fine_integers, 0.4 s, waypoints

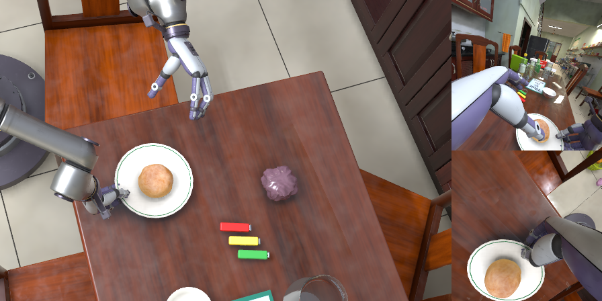R 721 -126 785, 41 72 -55, -28 -48 -83, 0, tips 17 51 135, 24 65 138, 5 66 137, -13 64 133. L 729 73 979, 13 -81 -58, -97 0 -23, 104, tips 17 9 137, 28 -111 138, 5 -112 138, -17 -112 134. Camera 1019 -523 2470, -8 35 -93, 85 51 12
72086,-12586,78452,-20980,5632,-2929,0,1750,5146,13454,2361,6450,13771,550,6624,13652,-1293,6376,13316,72947,7298,97878,16093,-18084,10629,10413,1656,912,13662,2802,-11122,13826,550,-11178,13755,-1728,-11196,13369

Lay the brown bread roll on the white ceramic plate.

72180,-12420,77601,-22457,6085,-2615,0,2175,7624,12132,2260,4631,13054,550,6193,13468,-1294,6092,13216,72953,7313,97867,16090,-18081,10630,10364,1662,913,13691,2757,-11121,13827,550,-11169,13748,-1737,-11214,13366
